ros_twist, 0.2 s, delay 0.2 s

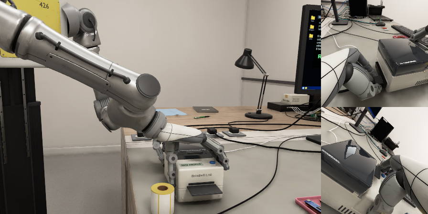R 732 44 813, 25 17 -95, 66 69 30, 104, tips 8 -12 132, 25 119 132, 7 113 134, -12 115 130. L 605 132 781, 45 -41 -79, -68 -73 -1, 8, tips 16 -33 134, 17 -67 135, 7 -49 68, -11 -46 60. Camera 980 -477 1063, -56 82 -16, 82 57 1

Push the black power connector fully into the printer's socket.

right_twist: {linear: {x: 0.002, y: 0.004, z: 0.001}, angular: {x: 0.00, y: 0.00, z: 0.00}}
right_gripper: {position: 0.098}
right_thumb: {thumb_x: 0.000, thumb_y: 0.000, thumb_z: 0.000}
right_index: {index_x: 0.000, index_y: 0.000, index_z: 0.000}
right_middle: {middle_x: 0.000, middle_y: 0.000, middle_z: 0.000}
right_ring: {ring_x: 0.000, ring_y: 0.000, ring_z: 0.000}
left_twist: {linear: {x: 0.000, y: 0.001, z: 0.000}, angular: {x: 0.00, y: 0.00, z: 0.00}}
left_gripper: {position: 0.009}
left_thumb: {thumb_x: -0.005, thumb_y: 0.076, thumb_z: 0.020}
left_index: {index_x: -0.011, index_y: -0.070, index_z: 0.021}
left_middle: {middle_x: 0.000, middle_y: 0.000, middle_z: 0.000}
left_ring: {ring_x: 0.000, ring_y: 0.000, ring_z: 0.000}
